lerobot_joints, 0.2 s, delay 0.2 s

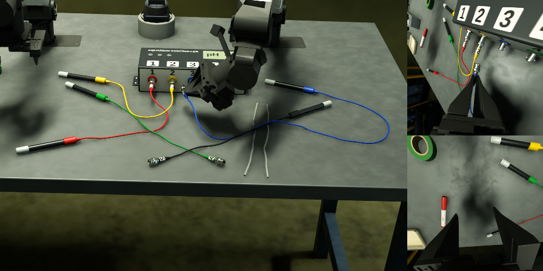R joints 1 27 73 82 91 0, 399 -297 965, -3 -2 -100, -2 100 -1, 75. L joints 15 43 73 62 46 22, 427 69 906, -15 -68 -72, -16 73 -66, 7. Camera 1724 -7 1629, -84 7 -54, 6 100 4
{"right_j1.pos": 1.0, "right_j2.pos": 26.9, "right_j3.pos": 72.8, "right_j4.pos": 82.1, "right_j5.pos": 90.8, "right_j6.pos": 0.1, "right_grip.pos": 100, "left_j1.pos": 14.8, "left_j2.pos": 43.2, "left_j3.pos": 73.0, "left_j4.pos": 61.5, "left_j5.pos": 46.0, "left_j6.pos": 21.6, "left_grip.pos": 10}

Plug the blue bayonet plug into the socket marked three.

{"right_j1.pos": 1.0, "right_j2.pos": 26.9, "right_j3.pos": 72.8, "right_j4.pos": 82.1, "right_j5.pos": 90.8, "right_j6.pos": 0.1, "right_grip.pos": 100, "left_j1.pos": 14.1, "left_j2.pos": 44.7, "left_j3.pos": 73.8, "left_j4.pos": 66.2, "left_j5.pos": 44.0, "left_j6.pos": 4.5, "left_grip.pos": 3}
